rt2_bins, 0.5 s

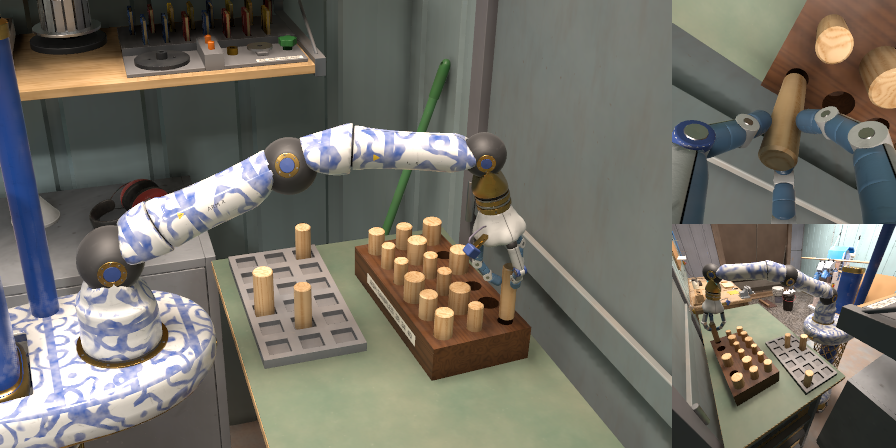R 731 -180 166, 25 -7 -97, 3 100 -7, 24, tips 0 -20 146, 17 10 146, -18 10 146. Base. Camera -35 -1300 989, 32 82 -48, 93 -36 0

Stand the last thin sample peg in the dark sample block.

0 128 128 101 128 129 128 239 128 128 128 128 128 128 128 128 128 128 128 128
